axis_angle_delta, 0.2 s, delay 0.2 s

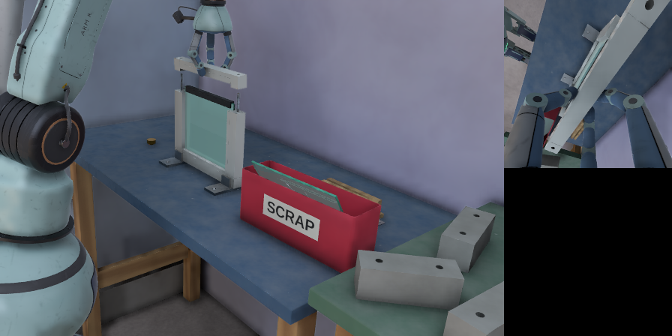R 382 268 269, 0 1 -100, 97 25 1, 27, tips 0 -26 146, 16 11 144, -16 11 144. Base. Camera -85 -907 512, 42 83 -36, 90 -43 5

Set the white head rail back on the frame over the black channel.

position: 0.0 -0.2 -0.8; rotation: 0.98 0.21 -0.01 0.9; gripper: 1.2; thumb: 0.0 1.2 -0.5; index: -0.8 -0.7 -0.5; middle: 0.7 -0.7 -0.5
